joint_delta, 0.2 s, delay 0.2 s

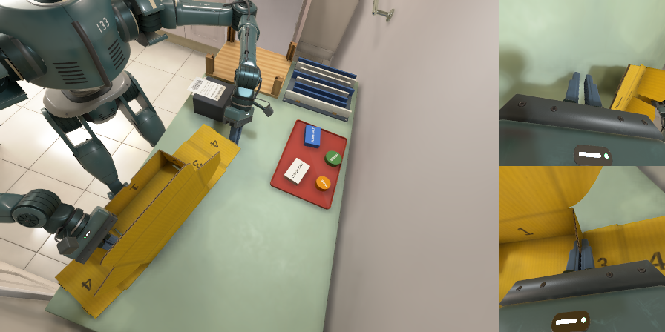R joints 73 64 -81 112 -126 41 -128, 560 -227 898, 71 32 -63, 23 -95 -22, 2. L joints 85 60 -88 107 94 -57 58, 498 186 895, 28 -46 -85, 14 -85 51, 11. Torso joints 318. Base. Camera 804 -179 1554, -28 44 -85, 72 68 12

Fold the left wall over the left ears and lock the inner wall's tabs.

R503486497514449541517498 L437474518496526637498500 T499 B500500500
